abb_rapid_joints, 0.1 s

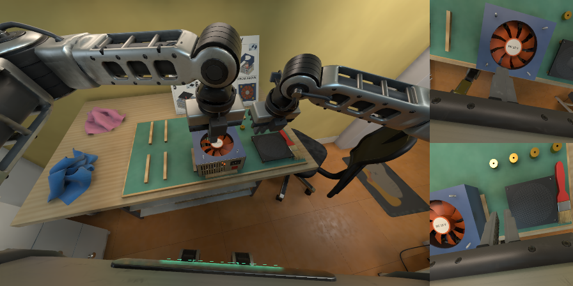R joints 77 42 -78 117 -112 88 59, 440 -124 131, 29 8 -95, 24 -97 -1, 11. L joints 92 18 -85 114 85 -98 -71, 361 19 176, 16 5 -99, 24 -97 -1, 0. Torso joints 454. Base. Head 3 51. Camera 116 3 461, 62 3 -78, 5 -100 0
T_ROB_R: MoveAbsJ [76.5,42.3,-77.8,117.0,-112.2,87.7,58.6], vmax, fine, tool0;
T_ROB_R: g_MoveTo 10.5;
T_ROB_L: MoveAbsJ [91.6,18.3,-84.8,114.2,84.8,-98.3,-70.8], vmax, fine, tool0;
T_ROB_L: g_MoveTo 0.0;
Set_torso [453.8];
Set_base [0.0,0.0,0.0];
Set_head [2.6,51.3];

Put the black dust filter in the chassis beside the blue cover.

T_ROB_R: MoveAbsJ [75.6,49.4,-76.7,113.9,-108.7,85.9,48.9], vmax, fine, tool0;
T_ROB_R: g_MoveTo 5.5;
T_ROB_L: MoveAbsJ [90.0,10.1,-86.8,103.2,81.3,-96.1,-73.6], vmax, fine, tool0;
T_ROB_L: g_MoveTo 0.2;
